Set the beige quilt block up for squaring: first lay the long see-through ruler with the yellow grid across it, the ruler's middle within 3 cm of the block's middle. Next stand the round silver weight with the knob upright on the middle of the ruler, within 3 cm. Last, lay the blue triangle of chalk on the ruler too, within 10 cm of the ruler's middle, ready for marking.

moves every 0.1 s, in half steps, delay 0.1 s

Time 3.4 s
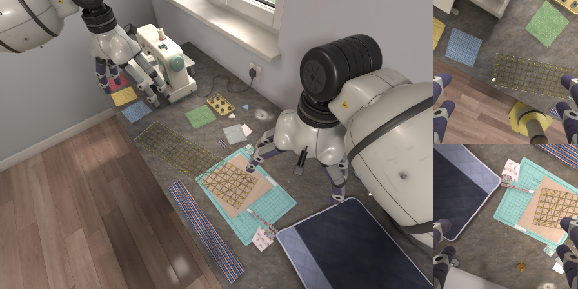C554 R547640323500600500410500545202t529383735i529616735m471616735r471384735e581573211 L417629411500600500590500456202t529617735i529383735m471383735r471617735e315565354

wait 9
R503502501t500501500i500499500m500499500r500501500 Lt500499500i500501500m500501500r500499500
R515506504500502500500t500512500i500488500m500488500r500512500 L505506496500496500500t500488500i500512500m500512500r500488500
R530514508500504500500 L511512490500490500500
R551526513502508499500t500510499i500489499m500489499r500511499 L519520484500482500500t500490500i500511500m500511500r500489500
R568534516502510499500t500506499i500490499m500490499r500510499 L525526479500478500500t500494500i500511500m500511500r500489500
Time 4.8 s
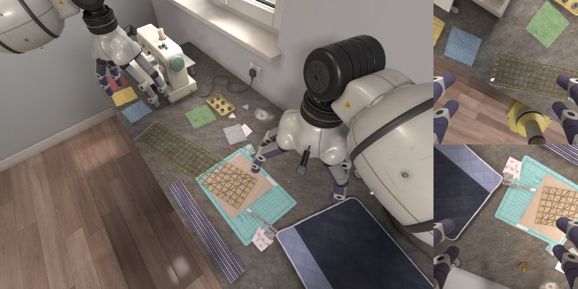C554 R551642324500600500411500546184t529395735i529605735m471605735r471395735e582575211 L418631410500600500592500460185t529605735i529395735m471395735r471605735e316565354

R582540518502512499500t500505500i500489500m500489500r500511500 L530532474500474500500t500495500i500511500m500511500r500489500
R587542520502512499500t500506500i500488500m500488500r500512500 L531534472500472500500t500494500i500511500m500511500r500489500
R591544523503514496500t500508500i500488500m500488500r500512500 L533534471499470498500t500493500i500511500m500511500r500489500
R594544524505514496500t500508500i500488500m500488500r500512500 L534534470499470498500t500492500i500511500m500511500r500489500e515494499
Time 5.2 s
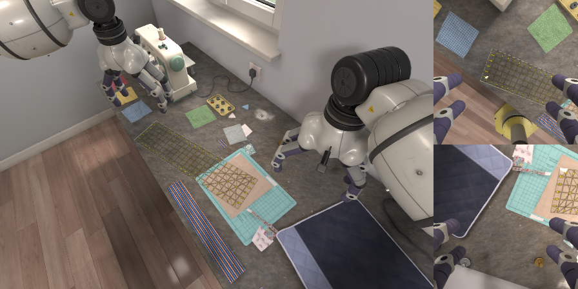C554 R568650328500600500415500553163t529403734i529591735m471591735r471409735e584581212 L424638404499600501598501480164t529598735i529408735m471408735r471592735e318565355

R591544523505514496500t500508500i500488500m500488500r500512500 L533536471499472498500t500492500i500511500m500511500r500489500
R592542520505514496500t500508500i500488500m500488500r500512500 L533536471499472498500t500492500i500509500m500509500r500491500
R590544521505514496500t500509500i500488500m500488500r500512500 L533536471499470498500t500491500i500504500m500504500r500496500
R591544523504512494500t500510500i500488500m500488500r500512500 L533536471497470499500t500491500i500503500m500503500r500497500
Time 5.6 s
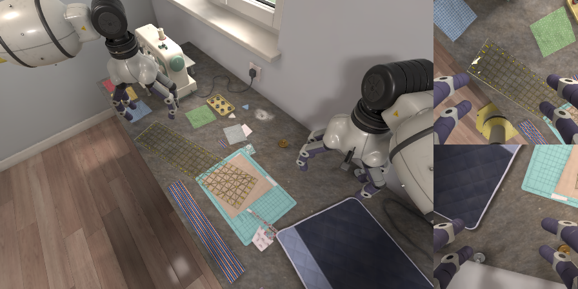C554 R587659332500600501421499562137t529413734i529576734m471576734r471424734e586588214 L431645398500600501600500502141t529587735i529420735m471420735r471580735e322564355

R593544522504512494500t500510500i500488500m500488500r500512500 L534534470499472498500t500499500i500501500m500501500r500499500
R592544525504514494500t500510500i500488500m500488500r500512500 L533536471499470498500t500498500i500511500m500511500r500489500
R586542521505514496500t500510500i500488500m500488500r500512500 L533536471499470498500t500497500i500501500m500501500r500499500e522494496
R574536520504510494500t500510500i500488500m500488500r500512500 L533534471499472498500t500492500i500508500m500508500r500492500
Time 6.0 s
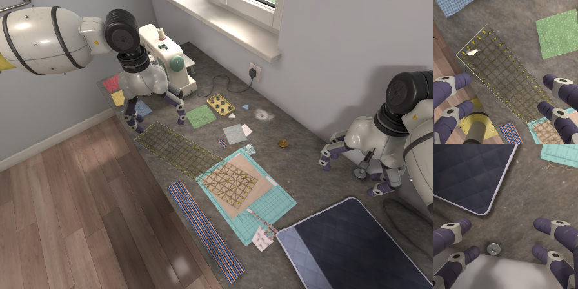C554 R606668337501600502427499569110t529426734i529562734m471562734r471438734e585595220 L438653392499600500597501525130t529582735i529426735m471426735r471574735e328563354

R560526513504508494500t500512500i500488500m500488500r500512500 L533534471499470498500t500497500i500496500m500496500r500504500
R539518512504506494500t500512500i500488500m500488500r500512500 L533534471499470498500
R519508507t500512500i500488500m500488500r500512500 L532536469499470498500
Rt500512500i500488500m500488500r500512500 L534536470499470498500
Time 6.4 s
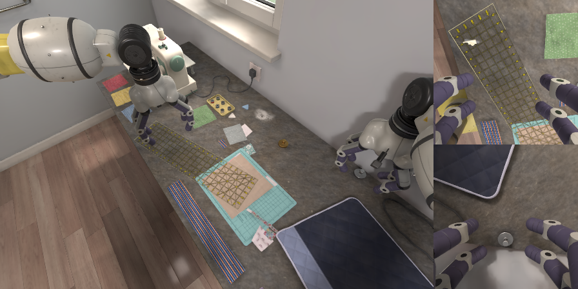C554 R617674339502600503431499572080t529441734i529547735m471547735r471453735e583598223 L445660386499600500589501546128t529578735i529424735m471424735r471576735e333563354

Rt500512500i500488500m500488500r500512500 L533536471499472498500
Rt500512500i500490500m500490500r500505500 L533536471499472498500
Rt500512500i500495500m500495500r500505500 L533536471500470500500e532492493
Rt500512500i500497500m500497500r500504500 L533536471500470500500e536490492
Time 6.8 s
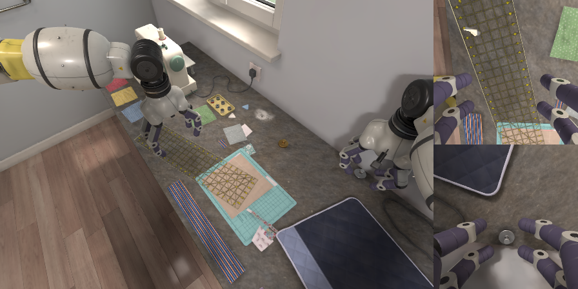C554 R617674340504600504431500572051t529457734i529534734m471534734r471464735e584598222 L452668380500600500577500564129t529578735i529423735m471423735r471577735e341562353

Rt500501499i500497499m500497499r500503499 L530532474499474498500
R500500500t500506498i500486496m500486496r500514496 L526528476499478498500
Rt500502499i500497499m500497499r500503499 L519522484499484498500
Rt500512498i500489497m500489497r500512497 L514514487501488497500
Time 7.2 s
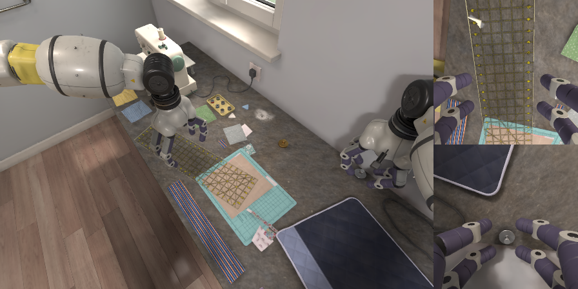C554 R617674340504600504431500572035t529465733i529525732m471525732r471473732e584598222 L458674375499600500563501578129t529578735i529423735m471423735r471577735e347561352

Rt500501502i500507503m500507503r500494503 L506506495
Rt500497502i500505502m500505502r500496502
Rt500497502i500509503m500509503r500492503 L500500500
Ri500504501m500504501r500496501
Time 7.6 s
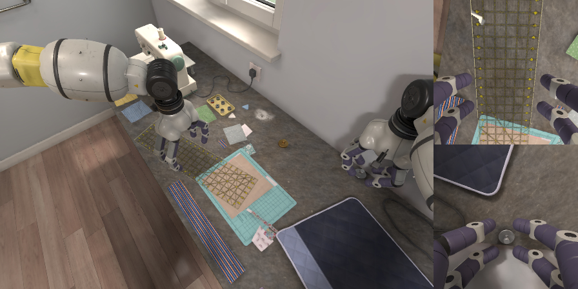C554 R617674340504600504431500572036t529467735i529529734m471529734r471471734e584598222 L459676374500600500560500580129t529578735i529423735m471423735r471577735e347561352

hold
Ri500501500m500501500r500499500
L500506500
L500516500
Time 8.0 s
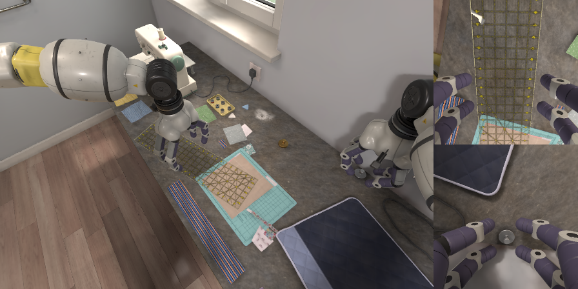C554 R617674340504600504431500572038t529468735i529532735m471532735r471468735e584597222 L459676374501600500560500580129t529578735i529423735m471423735r471577735e347561352

L500528500
L500536500
L500534500
L500526500500500500500
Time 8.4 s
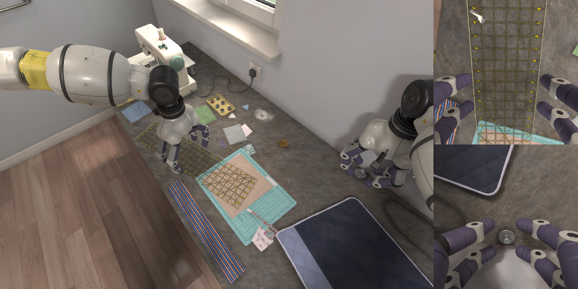C554 R617674340504600504431500572038t529468735i529532735m471532735r471468735e584598222 L459682374500600500560500580129t529578735i529423735m471423735r471577735e348563353

L500516500
hold
Li500499500
Lm500499500
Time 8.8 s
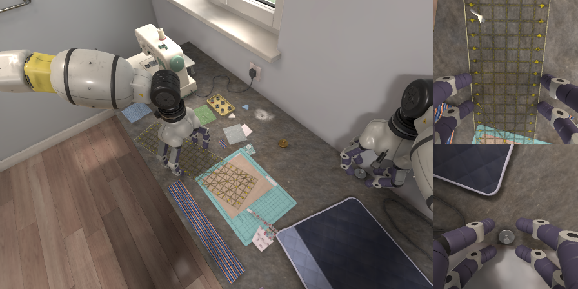C554 R617674340504600504431500572038t529468735i529532735m471532735r471468735e584597222 L459684374500600500560500580129t529578735i529423735m471423735r471577735e348565354

hold
Lt500488500i500511500m500511500r500489500
L500502500
L500504500t500501500i500512500m500512500r500501500
L500506500i500512500m500512500
Lt500493499i500511499m500511499r500487499
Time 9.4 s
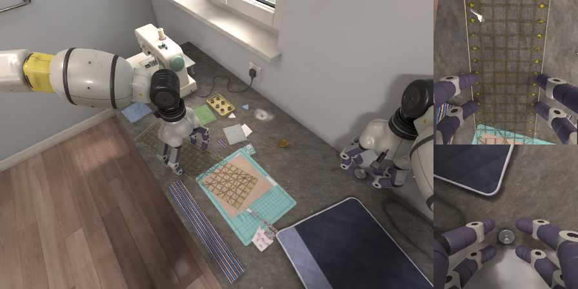C554 R617673340504600504431500572038t529468735i529532735m471532735r471468735e584597222 L459684373500600500560500580114t529574735i529434735m471434735r471574735e348565354

L501504502t500479498i500521498m500521498r500471498
Lt500471497i500531495m500531495r500459495
hold
Li500533495m500533495
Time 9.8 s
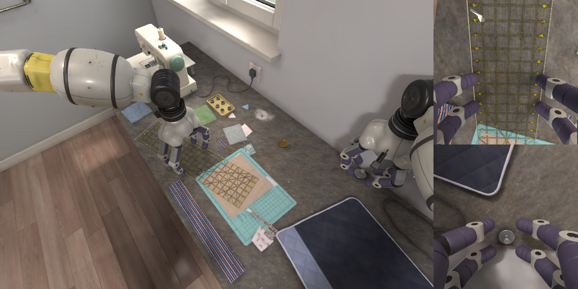C554 R617674340504600504431500572038t529468735i529532735m471532735r471468735e584598222 L459684374500600500560500580108t529568735i529434735m471434735r471572735e348565354

Li500532495m500532495
hold
hold
L499506498
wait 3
L500494500
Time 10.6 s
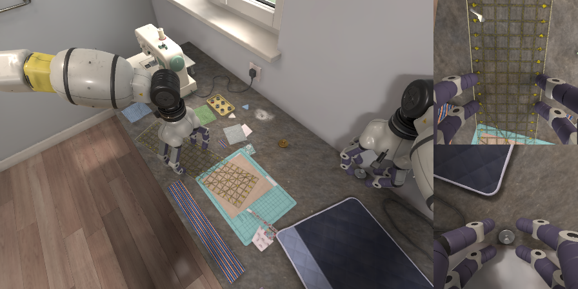C554 R617674340504600504431500572038t529468735i529532735m471532735r471468735e584598222 L459684374500600500560500580108t529568735i529434735m471434735r471572735e348565354

L503482496
L522472485500494500500
L543466470500484500500
L567476454501476502500
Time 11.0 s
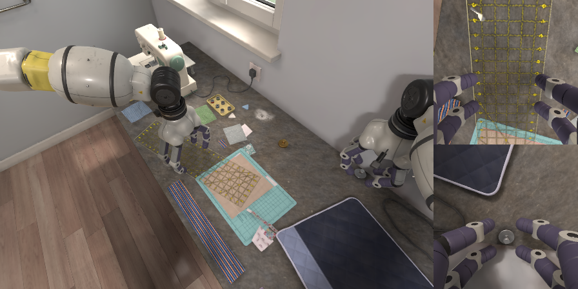C554 R617673340504600504431500572038t529468735i529532735m471532735r471468735e584597222 L463680371501600499556500583108t529568735i529434735m471434735r471571735e351563352

L581488443501472502500e582480467
L588496438500472500500e587484465
L586496439502472499500
L584496439501472497500
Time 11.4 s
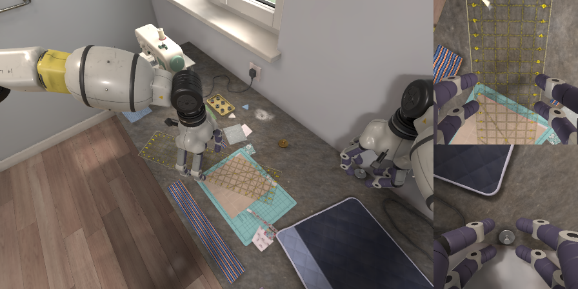C554 R617674340504600504431500572038t529468735i529532735m471532735r471468735e584598223 L480678359499600500536501593108t529568735i529434735m471434735r471571735e369560345

L585496441501472497500
L583498442499474498500
L581502443499474498500
L568512452501478497500e563502465
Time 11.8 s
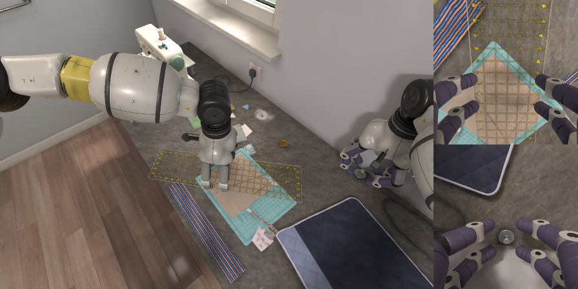C554 R617674340504600504431500572038t529468735i529532735m471532735r471468735e584598223 L498678346499600499515501599108t529568735i529434735m471434735r471571735e386560337

L551520464501484497500e547504473
L528522480500492496500
L508522494
L498514501
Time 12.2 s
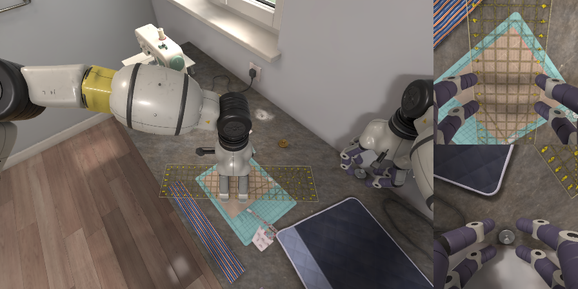C554 R617674340504600504431500572038t529468735i529532735m471532735r471468735e584598222 L505683341499600500507500600108t529568735i529434735m471434735r471571735e394562333

hold
Lt500474496i500535494m500535494r500459494
hold
R500502500 L501500502t500475496m500534494r500460494
R500512500 Lt500483498i500525497m500525497r500470497
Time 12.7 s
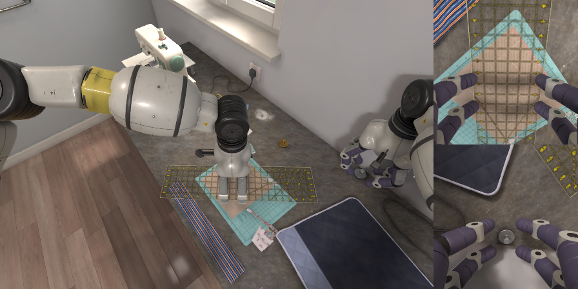C554 R617674340504600504431500572038t529468735i529532735m471532735r471468735e584598222 L505684341500600500507500600108t529567735i529434735m471434735r471571735e393562334

R498524501 L500502500t500497499i500506499m500506499r500489499
R498536501 L500500500t500507500i500493500m500493500r500503500
R498536501 Lt500509500i500490500m500490500r500505500
R497530499 L500498500i500489500m500489500r500506500
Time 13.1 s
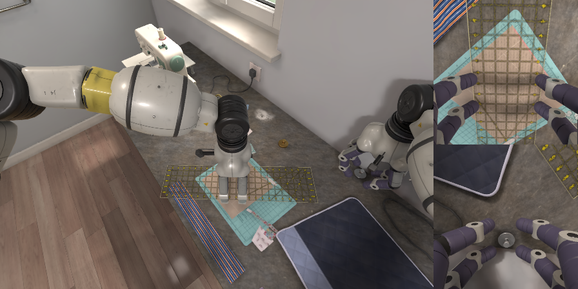C554 R617679340504600504431500572038t529468735i529532735m471532735r471468735e585600222 L505684342500600500507500600113t529570734i529432735m471432735r471571735e393562334

R497522499e503502501 Lt500503500m500494500
L498498501i500499500m500499500r500501500
L498496501
L500486500
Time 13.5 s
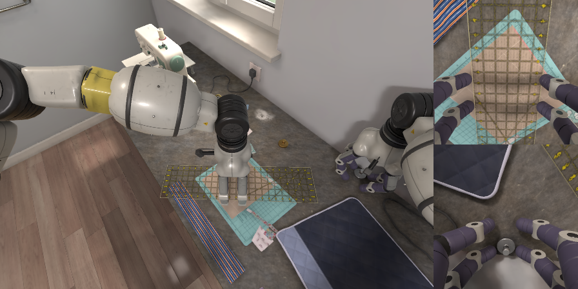C554 R616683340504600504431500572038t529468735i529532735m471532735r471468735e585601222 L505683342500600500507500600127t529576735i529423735m471424735r471576735e393562334

R500500500 L500478500
L500476500
L500480500
L500488500
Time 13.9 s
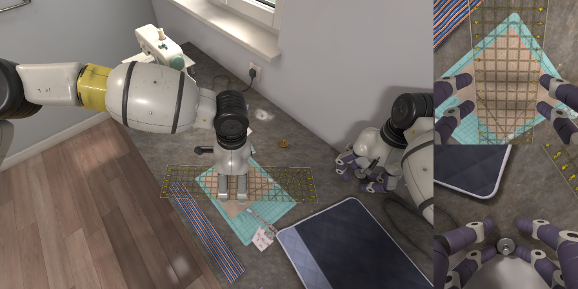C554 R616683340504600504431500572038t529468735i529532735m471532735r471468735e585601222 L505679341500600500507500600126t529576735i529424735m471424735r471576735e392560333

hold
hold
hold
Rt500505500i500494500m500494500r500506500
hold
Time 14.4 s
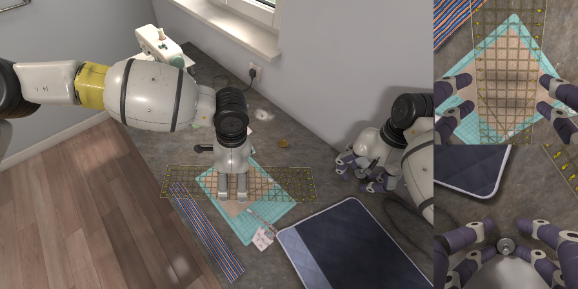C554 R616683340504600504431500572038t529468735i529532735m471532735r471468735e585601222 L505678341500600500507500600126t529576735i529424735m471424735r471576735e392560333

Rt500505500r500506500
Rt500505500i500494500m500494500r500506500
Rt500505500i500494500m500494500r500506500
Rt500505500i500494500m500494500r500506500
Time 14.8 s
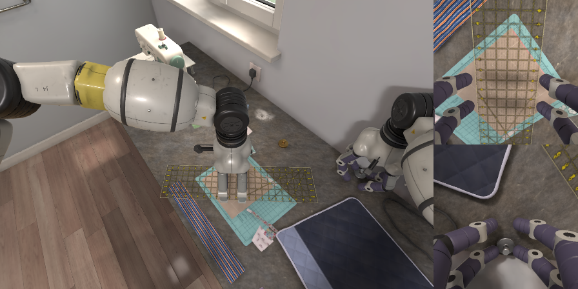C554 R616683340504600504431500572023t529475735i529524735m471524735r471476735e585601222 L505678341500600500507500600126t529576735i529424735m471424735r471576735e392560333

Rt500505500i500494500m500494500r500506500
Rt500505500i500494500m500494500r500506500
Rt500505500i500494500m500499500r500501500
Rt500505500i500494500
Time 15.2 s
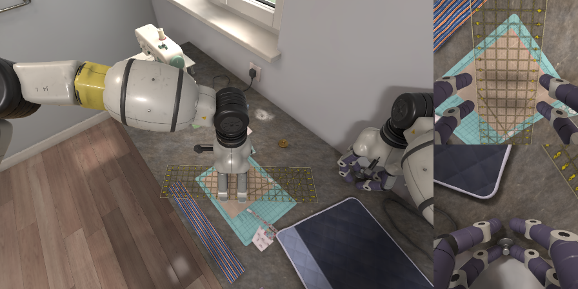C554 R616683340504600504431500572009t529482735i529517735m471519736r471481736e585601222 L505678341500600500507500600126t529576735i529424735m471424735r471576735e392560333

Rt500505500i500494500
Rt500505500i500494500m500499499r500501499
Rt500505500
Rt500502499i500495498m500493498r500507498
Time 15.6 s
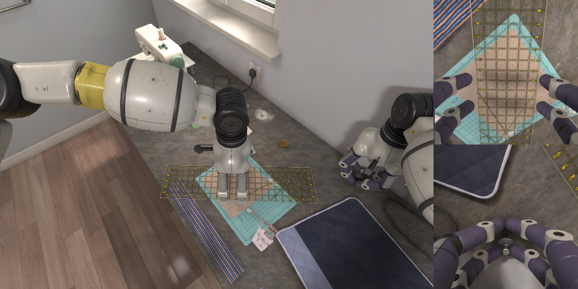C554 R616683340504600504431500572000t529488735i529511735m471520735r471481735e585601222 L505678341500600500507500600126t529576735i529424735m471424735r471576735e392560333

Rt500502498i500495497m500493498r500508498
Rt500501498i500496497m500494498r500506498
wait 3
R500488500 L501488502t500488500i500511500m500511500r500489500
R497476499 L502474508502498499500
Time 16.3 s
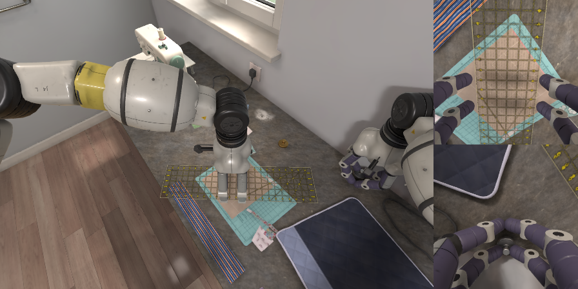C554 R616683340504600504431500572000t529488734i529510734m471519735r471482735e585600222 L505678341500600500507500600126t529575735i529424735m471424735r471576735e392560333

R478462500500496500500 L507462528503496492500t500489500i500511500m500511500r500489500
R453460498500492500500 L511460550505492487500t500489500i500512500m500512500r500488500
R426472498500490500500 L515472577506490480500t500489500i500512500m500512500r500488500
R406490494498488501500 L522486592507490477500t500488500i500512500m500512500r500488500e463500525
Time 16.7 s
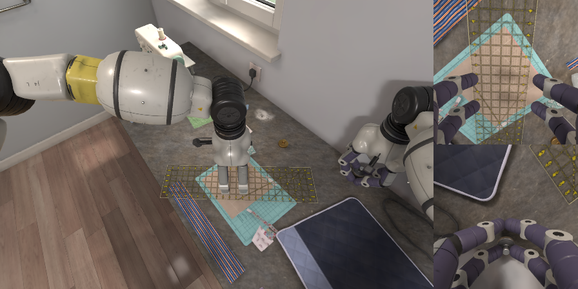C554 R610676340504600505428500570000t529488734i529510734m471519735r471482735e586596219 L507671349506600502503497600094t529559735i529439735m471439735r471560735e387558335

R395498495498486501500 L522496600507488477500t500488491i500512494m500512494r500488493
R392498497499484503500 L524500604508488474500t500488484i500513487m500513487r500487486
R394498496499486503500 L523502602508488474500t500489482i500512482m500512482r500487480
R394500496499486503500 L523502602508488474500t500490489i500506495m500506495r500495496
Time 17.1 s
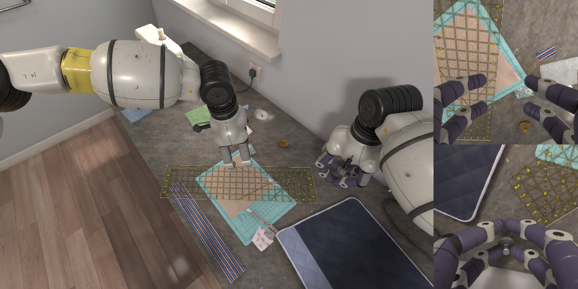C554 R589675339505600505422501563000t529488734i529510734m471519735r471482735e586592216 L512670370522597507495494600060t529542722i529457726m471457726r471543725e381561341

R391500495497486504500 L524502604507488472500t500493500i500509499m500509499r500492500
R394498496498486505500 L522500600507488472500t500502501i500503491m500503491r500497493
R392498497498484505500 L524502604508488471500t500504498i500501490m500501490r500499490
R394500496497484504500e485488514 L525502603508488471500t500502494i500498491m500498491r500502491
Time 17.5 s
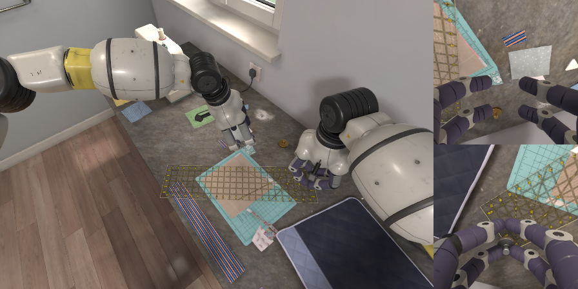C554 R567675338504600505416501555000t529488734i529510734m471519735r471482735e585590218 L518670391537592513485492599045t529537717i529466715m471466716r471534716e376568348

R394498496499486503500i500498499e482484518 L523504602507488472500t500499494i500500497m500500497r500501497e479532526
R392498497499486503500 L523502602505488473500t500498496i500501499m500501499r500499499e481536525
R392498497500486504500 L525502601504488471500t500498499e483544528
R394498496498486505500i500497499 L524504604506488471500t500497503i500509497m500509497r500491497
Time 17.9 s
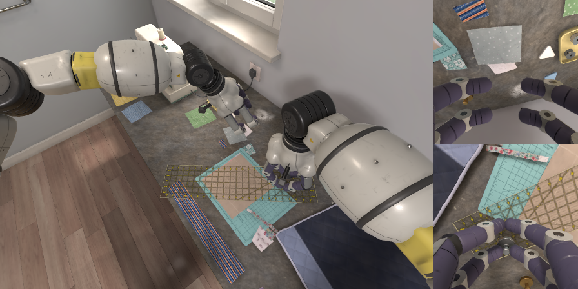C554 R544675337504600505411501546000t529488734i529510734m471519735r471482735e580587222 L524670412551584518477494597047t529536711i529464710m471464710r471536710e373577354

R394498496497486504500 L524508604506490471500t500500502i500501500m500501500r500499500
R394500496499484503500 L524508600506490471500t500500499i500499501r500501501
R394502496499484503500 L521516594504490471500
R400506495499486503500 L520524579503490474500
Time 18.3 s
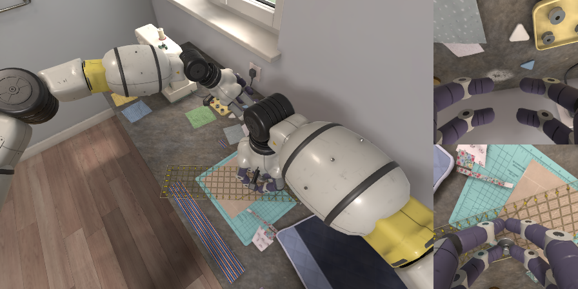C554 R522675336503600505407501536000t529488734i529510734m471519735r471482735e575585228 L529671433564573523470497595044t529535712i529466710m471466710r471534710e372592360

R412514498499488503500 L514532557504492480500i500499500m500499500r500501500
R432524497499490503500 L508530534504494485500m500499500
R463526498 L504516513
R488524499
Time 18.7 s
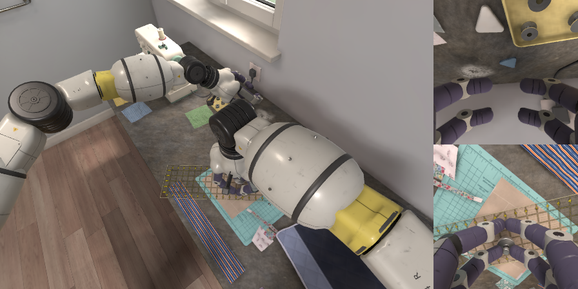C554 R506679335503600505404501529000t529488734i529510734m471519735r471482735e570586234 L532676444571565525466501594045t529535711i529465711m471465710r471535711e372601362

R500516500
hold
hold
hold
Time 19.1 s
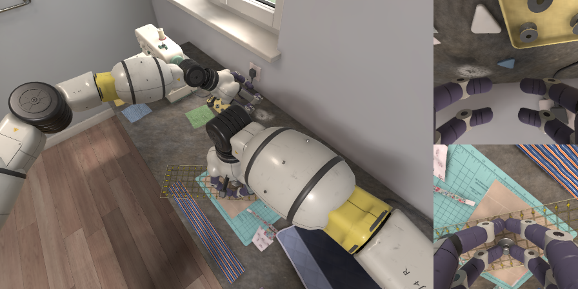C554 R505681335502600505404500529000t529488734i529510734m471519735r471482735e570587234 L532676444572564527465500594045t529535711i529465711m471465710r471535711e371601362

hold
R500502500t500500499i500499499m500496498r500504498 L500512500
Rt500492500i500508500m500503499r500496499 L500522500
Rt500484501i500520501m500512500r500487500 L500534500
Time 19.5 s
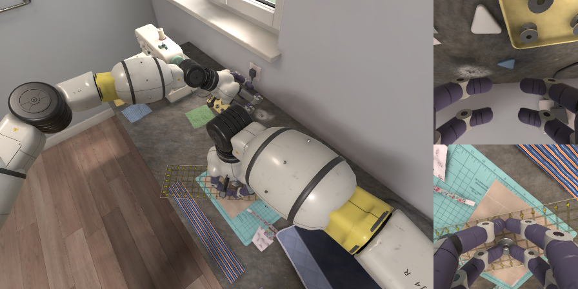C554 R505681335502600505404500529000t529487734i529511734m471519735r471481735e571587234 L532677444572565527465500594045t529535711i529465711m471465710r471535711e372602362

R500498500t500479501i500524501m500516500r500484500 L500532500
L499526498
R500494500 L499520498
R500486500m500502500 L500512500
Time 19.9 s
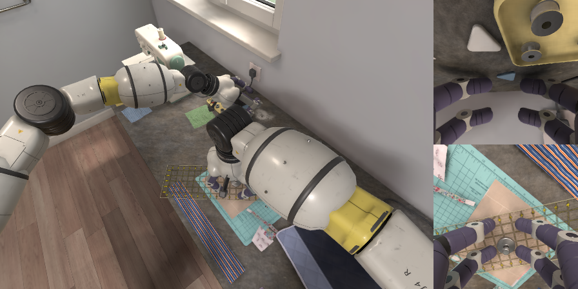C554 R505681335502600505404500529042t529466735i529534735m471534735r471466735e571587234 L532683444572564527465500594045t529535711i529465711m471465710r471535711e372604363

R500472500
R500454500
R501444502
R501448502
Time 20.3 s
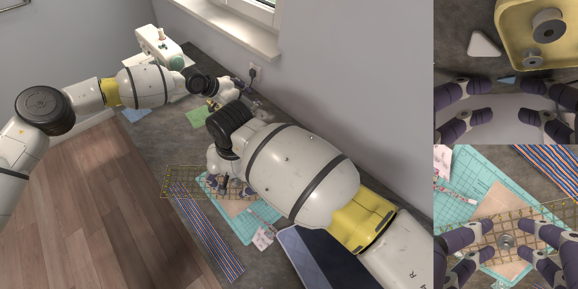C554 R505674335501600505404500528045t529465734i529535735m471535735r471465735e570584233 L532684444572564526465500594045t529535710i529465710m471465710r471535711e372605363

R500464500e493478495
R500482500
L500504500
hold
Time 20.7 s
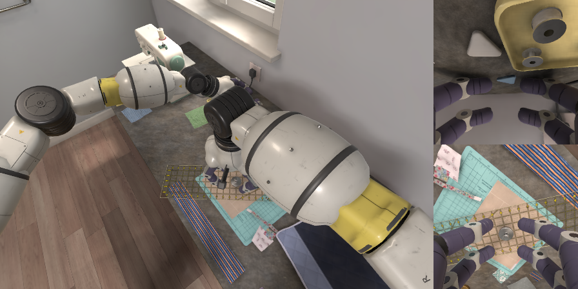C554 R505667335501600505404500529045t529465734i529535735m471535735r471465735e569581232 L532684444572564526465500594045t529535710i529465710m471465710r471535711e372605363

Li500499501
Lt500494500i500505501m500506500r500494500
Lt500488500i500512500m500512500r500488500
Lm500512500r500488500
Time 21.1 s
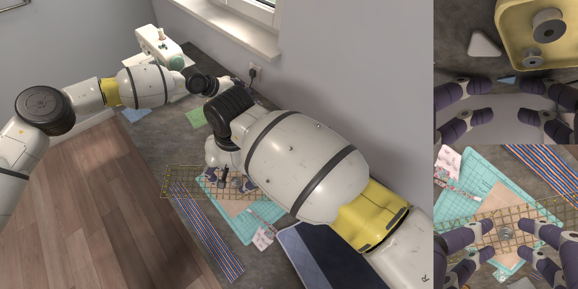C554 R505667335502600505404500529045t529465734i529535735m471535735r471465735e569581232 L532684443572564526465500594035t529529711i529469711m471470711r471530711e372605363

Lt500491500i500512500m500511500r500489500
Lt500494500i500505500m500505500r500495500
Lt500505499i500501499m500500499r500499499
Lt500500496i500509495m500506496r500494496
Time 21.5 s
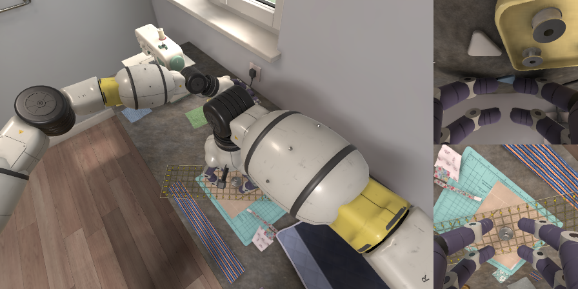C554 R505667335502600505404500529045t529465734i529535735m471535735r471465735e569581232 L532684444572565526465500594023t529524711i529475711m471479710r471521711e372604363

Lt500495494i500516491m500513492r500487492
Lt500494496i500512494m500511494r500489494
Lt500490496i500515494m500510496r500490496
Lt500489496i500516494m500506499r500493499
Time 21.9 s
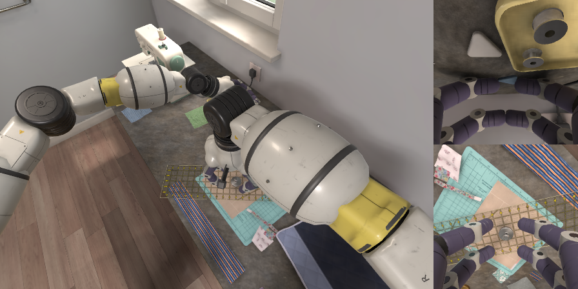C554 R505667335502600505404500529045t529465734i529535735m471535735r471465735e569581232 L532684443572564527465500594023t529526709i529477710m471489704r471511705e372605363

Lt500488495i500517493m500507498r500493498
Lt500488495i500518492m500508498r500492497
R502500499 L501502502t500488494i500519491m500508496r500492496
R509498487 L501492502i500518491r500493496
R520496468 L501480497t500490495i500516493m500505498r500495498
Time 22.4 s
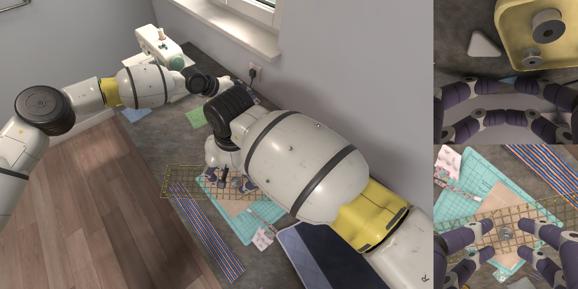C554 R505667335502600505404500529045t529465734i529535735m471535735r471465735e569581232 L532684444572565527465500594023t529526711i529477711m471490706r471510706e372604363

R534494446 L500464478502504499500t500492496i500513494m500502499r500498499
R546492429 L498458454500508500500t500496498i500507497m500497502r500503502
R553492417 L498472428500512500500t500497498i500505497m500496502r500504502
R557490410 L498490408498516501500i500506497
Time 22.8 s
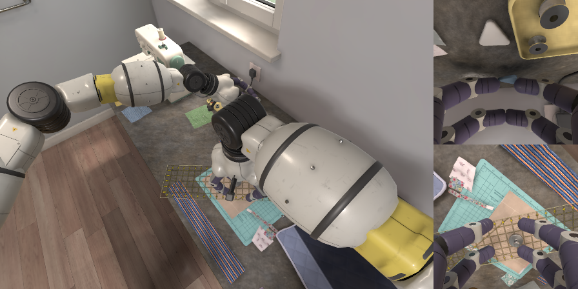C554 R513666323502600506404500528045t529465734i529535735m471535735r471465735e580580218 L531677437573564525468500595023t529526711i529478711m471488707r471512708e367597363

R558490408 L497500397498518501500t500495498m500499501r500501501
R559490407e550498407 L495500393498518501500t500494497i500508496m500501499r500498499
R556490413 L497496393498518501500t500493497i500510495m500504498r500496498
R550490420 L495498393498518501500t500492496i500511494m500505497r500495497
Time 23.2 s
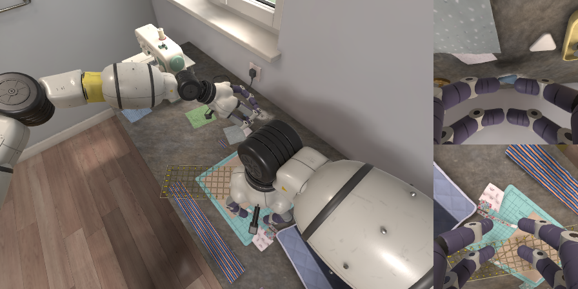C554 R524664304501600507404499528045t529465734i529535735m471535735r471465735e591580198 L531677416575564517478499598023t529526711i529478711m471487708r471513708e360589362

R537494440 L496500395496520502500i500512494
R526498461 L498502394496520502500t500493496m500502499
R513498480 L497500393496520502500i500511494r500498499
R505500493 L497498393498518501500
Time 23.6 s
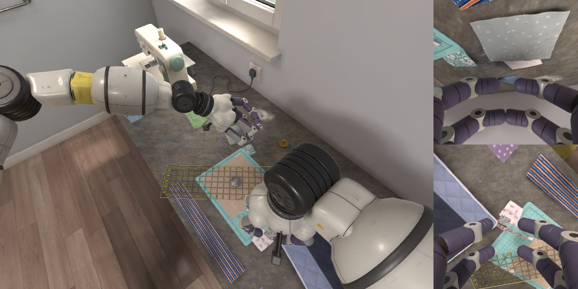C554 R531663293501600506404499528045t529465734i529535735m471535735r471465735e595582188 L530677394577564508490500599023t529526711i529478711m471489707r471511707e356584362

L499498396498518501500
L497502393499518503500t500494497i500510495m500501500r500499500
L498500394498518501500
L498498394498518501500
